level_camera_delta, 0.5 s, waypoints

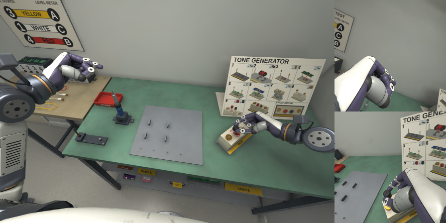R 279 462 309, -76 65 7, 10 0 99, 6, tips 16 32 124, 16 61 125, 6 45 62, -10 42 56, -22 42 50. L -211 241 384, 83 35 43, 35 28 -89, 0, tips 21 -43 81, 18 -44 123, 7 -44 74, -10 -40 66, -22 -39 60. Base. Camera 1446, 0 76 65, 100 0 0

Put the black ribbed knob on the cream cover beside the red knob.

R563521536500506500494t501511497i501490497m500500500r500500500l500500500 L500500500t500499500i500499500m500500500r500499500l500500500 B500500500
